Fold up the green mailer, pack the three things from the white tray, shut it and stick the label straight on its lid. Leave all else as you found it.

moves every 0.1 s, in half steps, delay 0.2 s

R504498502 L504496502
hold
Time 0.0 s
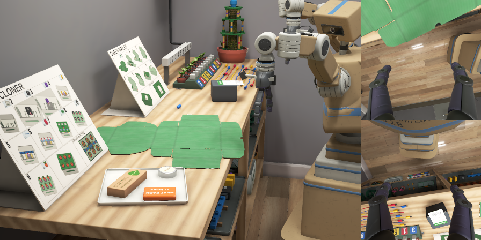C516 R621599826500600500457500410126t500426646i500574647e660554865 L566616665500600500543500590126t500575646i500426647e613565700

hold
L503498501
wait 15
R503496501 L504494502
R504488499e498494497 L504486502e498498494
R506478501e499482496 L504476502e498492489
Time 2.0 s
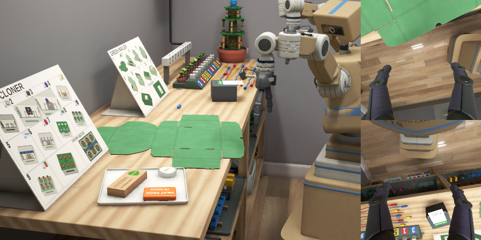C516 R621599826500600500457500410126t500426646i500574647e660554865 L566616665500600500543500590126t500575646i500426647e613565700

R506468501e499474496 L504468499e499484488
R504462502e498470497 L503460501e499476488
R503454501e498464497 L504452502e500470490
R503446501501500502500e501462497 L504446502e502468492
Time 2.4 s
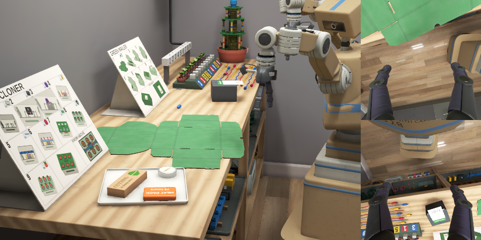C516 R621593826500600500457500410126t500426646i500574647e661550865 L566611665500600500543500590126t500575646i500426647e614562699

R504448502e501464497 L504448502501500502500e502468492
R504456502e498466497 L504454502e500470493
R503458501e498466497 L503456501e498470494
R503460501e498466497 L503460501e497470495
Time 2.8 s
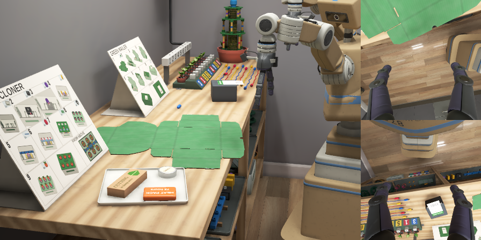C516 R621583826500600500457500410126t500426646i500574647e662542865 L567600665500600501543500590126t500575646i500426647e615554697

R506460501e499464496 L504460502e497470495
R506460501e501462494 L504458502e497468495
R506456501e503460493 L504456502e497466495
R507454500499500503500e504460495 L504456502e495468496
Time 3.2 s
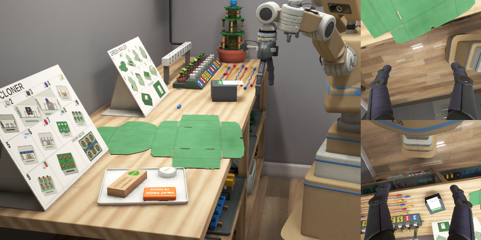C516 R621574826500600500457500410126t500426646i500574647e662533864 L567591665500600501543500590126t500575646i500426647e615547696

R507452500e505460494 L504456502e495468496
R507456500501500502500e504462492 L504460502e495470496
R509454499501500502500e503462493 L502458503e495470496
R509456499e503462493 L504460502e495468496
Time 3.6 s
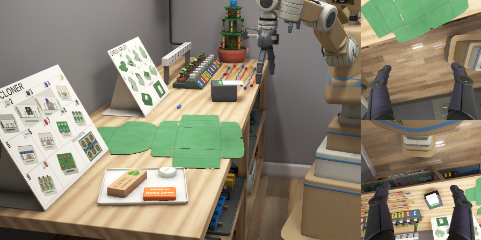C516 R622564825499600500457500410126t500426646i500574647e664523864 L567582665500600501543500590126t500575646i500426647e615538695

R507456500501500502500e503460493 L504460502e496468498
R507454500502500503500e503460493 L504456502e496468498
R509454499e503460493 L504456502e496468498
R509454499499500503500e501462494 L504458502e496470498
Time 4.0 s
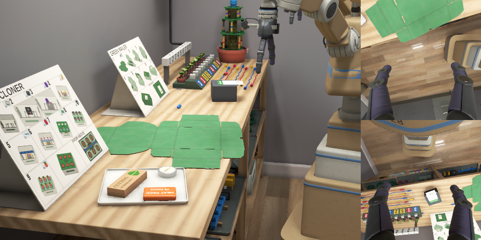C516 R623554825497600501457500410126t500426646i500574647e666514863 L566573665500600501543500590126t500575646i500426647e615530695

R507456500e501462494 L504458502e493470497
R507456500501500502500e501462494 L504458502e493470497
R507456500e500462493 L504458502e493468497
R507456500501500502500e501462494 L504460502e493468497
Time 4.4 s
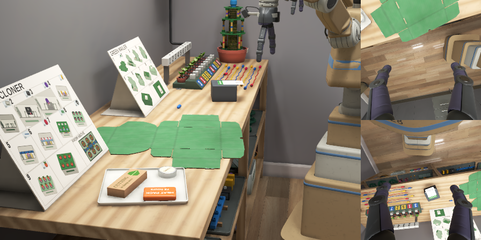C516 R624545825496600502457500410126t500426646i500574647e667504862 L566565665500600501543500590126t500575646i500426647e616522694

R507460500e501462494 L504464502497500499500e493470497
R507470500e500464493 L504470502e492474496
R506480501e498476494 L504478502500500500500e494486495
R504490502e495494496
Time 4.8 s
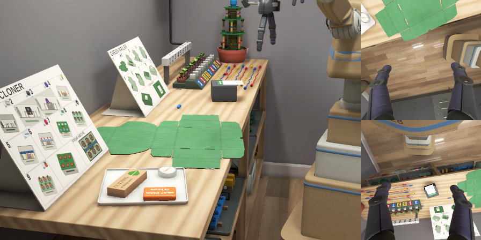C516 R624536824495600502457500410126t500426646i500574647e668495861 L566557665500600499543500590126t500575646i500426647e615514694

hold
hold
hold
R507508503488518489500t500503500i500497500 L495524518522490504500t500497500i500504500e504514488
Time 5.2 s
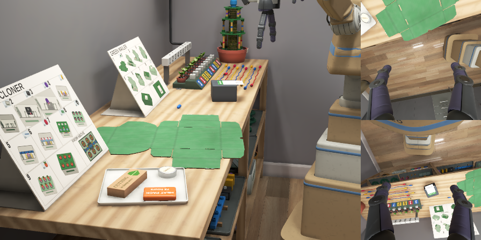C516 R624534824495600503457500410126t500426646i500574647e668491861 L566555665500600500543500590126t500575646i500426647e615512693

R508520502473540475500t500512500i500488500 L485558535549478508500t500488500i500512500e511528473
R506528501464556464500 L475584546567470513500t500488500i500512500e517558454
R507534503456566457500t500510499i500489499 L471598554578464515500t500490500i500511500e521590442
R503538505458572456500t500507500i500490500 L469598565578464512500t500493500i500511500
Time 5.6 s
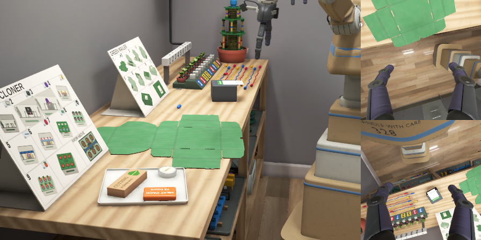C516 R625537824507599489439496421116t500433647i500566647e667492865 L563564670495597524533479592116t500567646i500434647e616515691

R498538508460576455500t500506500i500489500e506502559 L467590576572468509500t500495500i500511500
R492538513464576457500t500505500i500488500e520494561 L459570589558478504500t500495500i500511500
R484540518467580459500t500506500i500489499e524496571 L452554603549484498500t500494500i500511499
R478546525473582460500t500507500i500489494e525504580 L452544607543488495500t500493500i500511494
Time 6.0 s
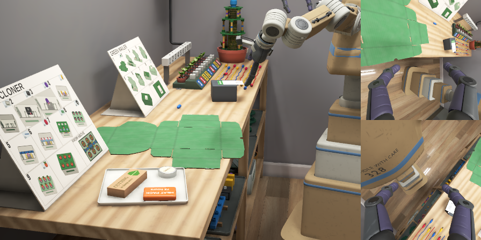C516 R625546823523584451406505466093t500443646i500553647e665494879 L554585686477569568515433573093t500557646i500447647e620535680

R477550530479580461500t500508500i500488489e523514584 L454540604540490495500t500492499i500512489
R483548531487568470500t500508499i500487485e521518570 L461534585533492495500t500492499i500513485
R487544531493556476500t500508496i500489489e518518558 L468528570527492496500t500492496i500511489
R487538528498550479500t500508492i500490494e514520549 L473520560521494498500t500492493i500510494
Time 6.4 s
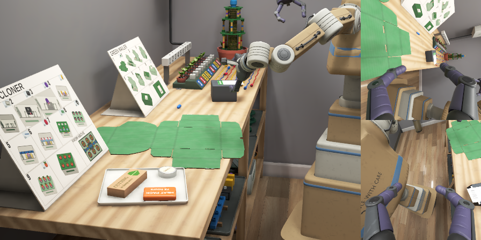C516 R619556828508567426408534520069t500452646i500537639e671495896 L543595709473545585506413548069t500548646i500463639e616546681

R489538530499548481500t500509490i500490499e511522545 L479516558516496499500t500492490i500510498
R493538532500542483500t500512488i500495500e511522538 L489508556512498497500t500488488i500512500
R494538533503540486500t500510491i500495500e509522535 L495502557509500496500t500490491i500511500
R493538532503540486500t500507495e508524533 L497502556507502496500t500492495i500505500
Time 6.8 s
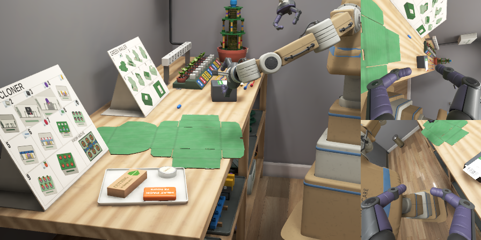C516 R615566835491565425428548550044t500463637i500524631e675499908 L536600723471531590503406533045t500537637i500476631e615553681

R493540536503542486500t500505499e507526532 L497500560507502496500t500494499i500504500
R495560554508554483500t500505500e510534539 L496498587508506494500t500495500
R499580573515568480500t500506500e510538539 L497496613509508492500t500494500
R506588588521570481500e507532529 L498494629510510490500t500493500
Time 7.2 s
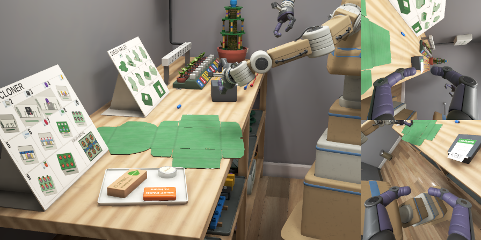C516 R612576843475569432454554571031t500473630i500521631e677505917 L534601736473526593499404527026t500526631i500484631e613558683

R514586592525566488500e500520514 L498494629510510490500
R522582594532560493500e491518508 L496494629510510490500t500495500
R527574593535552498500e482514498 L498494625510510490500t500496500
R530570598537546504500e475520495 L509494624506512491500t500499498i500504498
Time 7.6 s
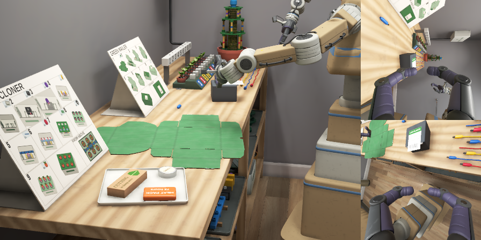C516 R613596863456581462502544590026t500478630i500521631e680512924 L533601764483520596494402519018t500519631i500485631e605566691

R534564600540538509500e466532496 L523492622501516494500t500498500i500500499
R532546582537528511500e462532494 L540488620496518498500t500499500i500499500
R522530557526518509500 L555486613490520500500i500498501
R513516530515510504500 L564484609487522502500
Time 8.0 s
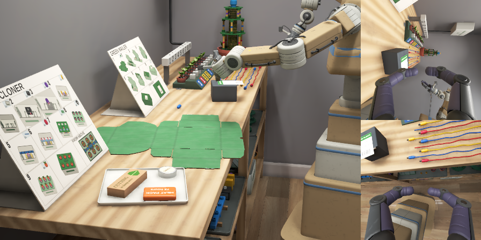C516 R619611885446584500531520593026t500478630i500521631e676518925 L535600792495517598491402517013t500516630i500486630e596572704

L567484609487522502500
L567486609487522502500
L570486610487524502500
L578490604483526507500
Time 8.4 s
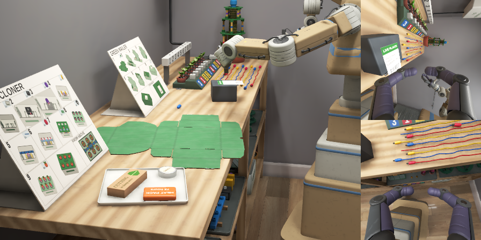C516 R621614891444582511536512593026t500478630i500521631e671521923 L549598817511526596495404527014t500516630i500485631e590571714

L586496591477528513500
L601506574470532520500
L613516556466534528500
L620522544462538533500
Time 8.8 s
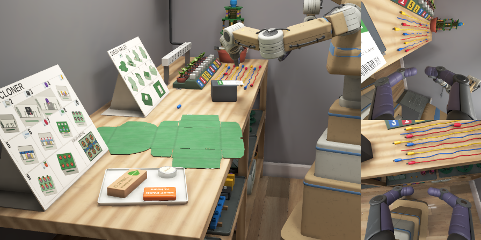C516 R621614891444582511536512593026t500478630i500521631e671520923 L566597838528541587508409541014t500516630i500485631e583567730

L616524535458538538500
L597528511453540549500
L576532484450544558500
L556532462450544565500e530390601
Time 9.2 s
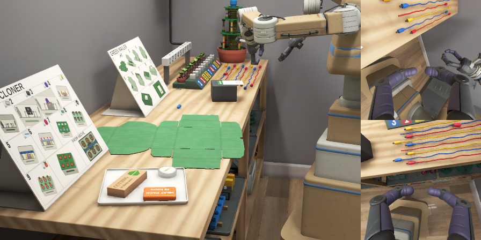C516 R621614891444582511536512593026t500478630i500521631e671520923 L591604847534573560545432557014t500516630i500485631e580557748

L536532449455542565500e542388590
L521526449461534553500e548408578
L515518461471524539500e545436563
L509510477485512520500e530464537
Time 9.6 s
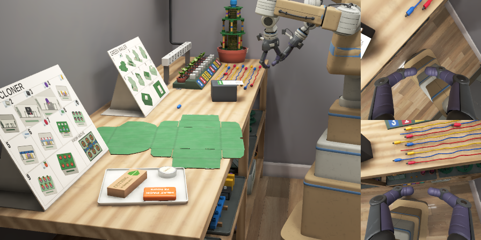C516 R621614891444582511536512593026t500478630i500521631e671520923 L601612838505597522584484552014t500516630i500485631e585535769

L504502492495504506500e512488514
hold
hold
hold
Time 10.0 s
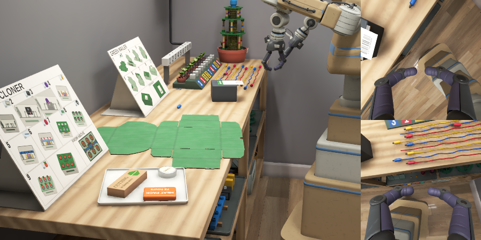C516 R621614891444582511536512593026t500478630i500521631e671520923 L602615834493599512589501546014t500516630i500485631e591526778

hold
R502496496 L503496498
R504494495 L504494495
hold
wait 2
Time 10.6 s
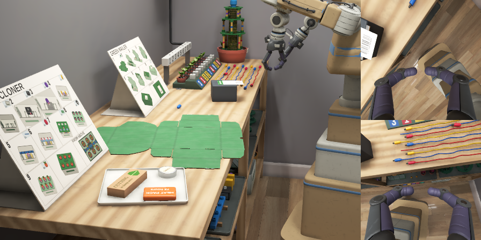C516 R621614891444582511536512593026t500478630i500521631e671520923 L602614834494599512589500546014t500516630i500485631e591526778

B500501500
B501506502
B503513506
B504521509
B505528512
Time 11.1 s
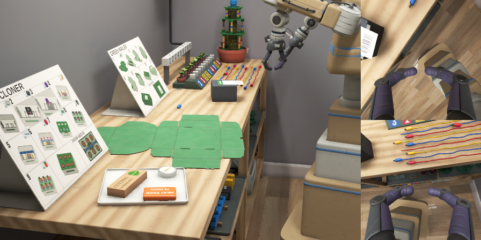C516 R621614890444582511536512593026t500478630i500521631e670520922 L602614833493599512589500546014t500516630i500485631e591526776

B506535515
B508542518
B509547520
B509552522
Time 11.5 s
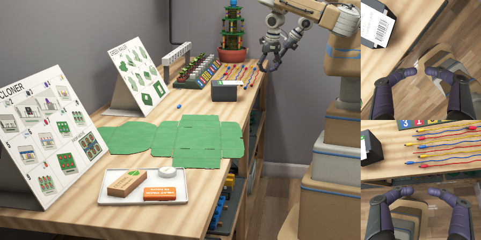C516 R610614877443582509532512594026t500478630i500521631e658520910 L594614819493599512587500549014t500516630i500485631e585526762

B510558524
B511563527
B511566528
B511568529
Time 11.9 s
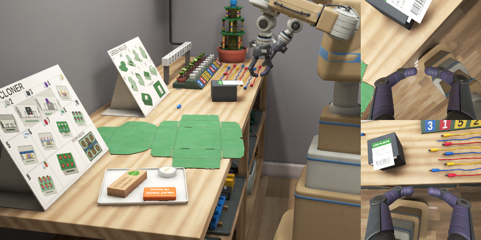C516 R592614853443582505526512596026t500478630i500521631e638520890 L580614795492599511584500555014t500516630i500485631e574526737

B512568529
B512570529
L502498499 B512569529
B511567529
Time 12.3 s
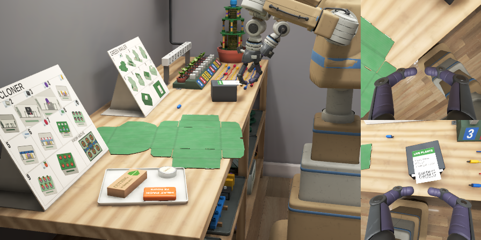C516 R571614819443582500517512598026t500478630i500521631e614520860 L564614760492599511579500562014t500516630i500485631e564526703

B511566528
B511563526
B510558525
B509554523
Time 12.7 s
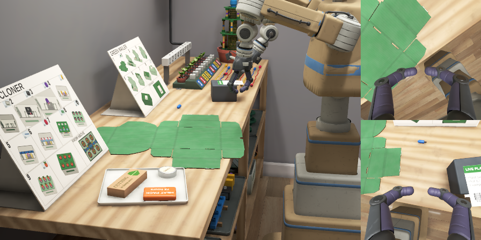C516 R553614784443582495509512599026t500478630i500521631e592520828 L551614724491599510573500569014t500516630i500485631e556526667

B509549521
B508543518
B507536515
B505529512
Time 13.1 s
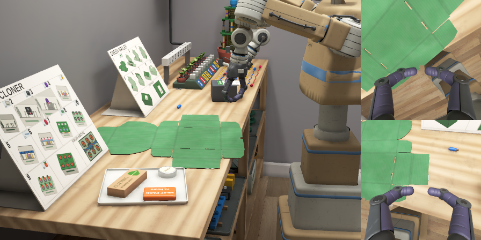C516 R541614754444582491502512599026t500478630i500521631e576520801 L543614694490599509568500574014t500516630i500485631e552526638

B504523510
B503515507
B501507503
hold
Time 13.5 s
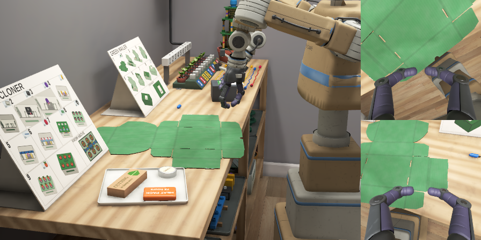C516 R535614737444582489498512599026t500478630i500521631e569520785 L540614677490599509565500576014t500516630i500485631e551526621

hold
hold
hold
hold
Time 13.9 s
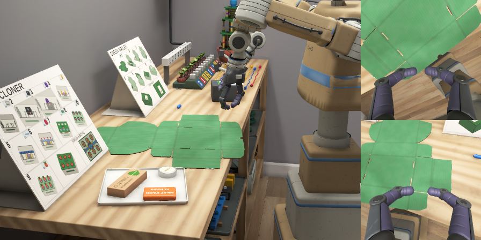C516 R535614735444582488497512599026t500478630i500521631e568520783 L540614675490599509564500577014t500516630i500485631e551526619

hold
hold
R511528502e487542509 L501526502
R519562504e475576510 L499560503
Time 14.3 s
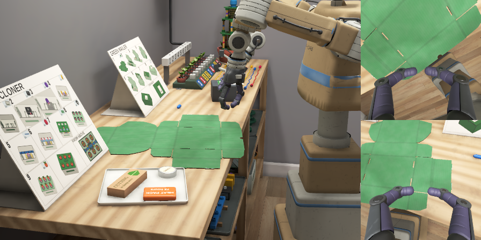C516 R535614735444582488497512599026t500478630i500521631e568520783 L539614675490599508564500577014t500516630i500485631e551526619

R524586508500502500500e473608514 L497584507
R527598508e487622523 L497594507
R524584508e502600525 L500592507501502502500
R521560505501500502500e512576528 L502584506
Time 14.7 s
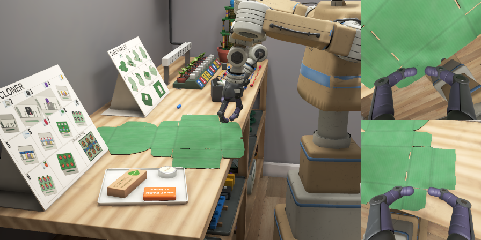C516 R538629736444582489498512599026t500478630i500521631e564535785 L539629676490599508564500577014t500516630i500485631e549534622

R513526501e512544521 L501560502
Re507516510 L502536499
R505498497e503504505 L502522496
Re502500503 L502514496
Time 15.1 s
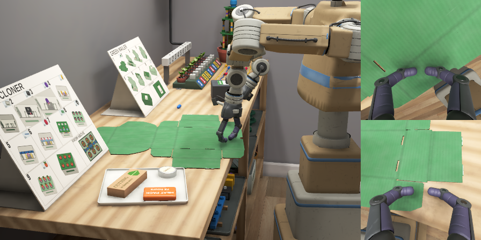C516 R541641738444582489498512599026t500478630i500521631e564551789 L538645677490599508565500576014t500516630i500485631e548546625

R501498497 L502514496
Lt500500501i500501501
Lt500498500i500505499
Lt500495499i500509497
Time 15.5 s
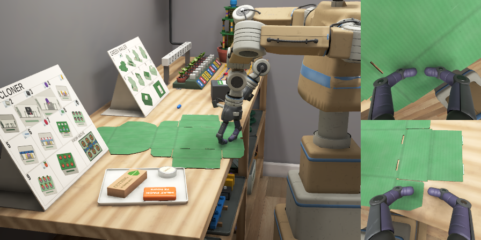C516 R542641737444582489498512599026t500478630i500521631e565552790 L538646678489599509565500576014t500515628i500485628e548548626

Lt500493498i500511496
Lt500495500i500508498
R502496496 Lt500498502i500503501
R501496494 Lt500502504i500498503
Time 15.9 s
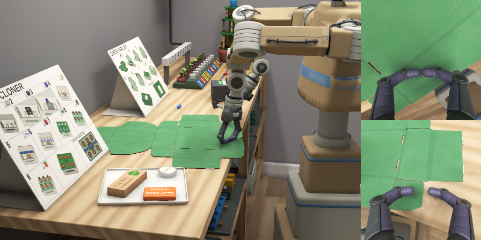C516 R541641737444582489498512599026t500478630i500521631e565552790 L539647678490599509565500576000t500510624i500493625e548549626

Lt500503504i500496504
Lt500504504i500494504
Lt500504505i500493505
Lt500505505
R502502496t500499500i500501500 Li500493505
R504512495 L501508494i500493505
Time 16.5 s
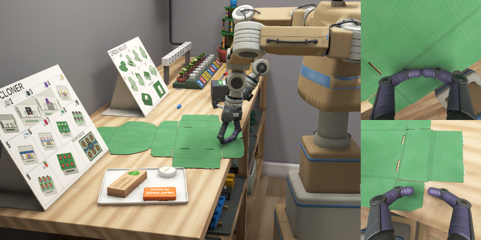C516 R541640737444582489498512599026t500478630i500521631e564552789 L538647678490599509565500576000t500510625i500494625e548549626

R504518495 L502510496
R504518495502502499500 Lt500505505i500492505
R503512493 L502510496500500500500
R502506489500500500500
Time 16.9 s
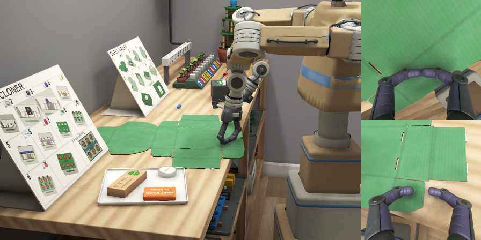C516 R542643737444582489498512599027t500478630i500522631e565555790 L538647678489599509565500576000t500510625i500493625e548549626

R501502487 L501510497
R502500484 L501510502
R502500484 L502510503
hold
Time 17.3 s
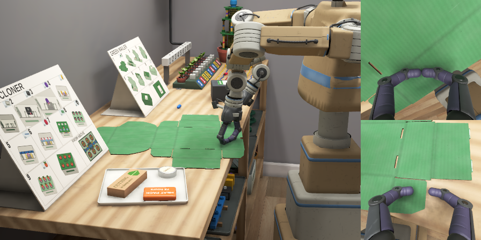C516 R542645735444582490499511599028t500477630i500522630e564556787 L538647678490599509565500576000t500510625i500493625e548549626

R501496494
R501492494499500498500i500499502
R500486493499500496500
R500480493500500493500i500497500
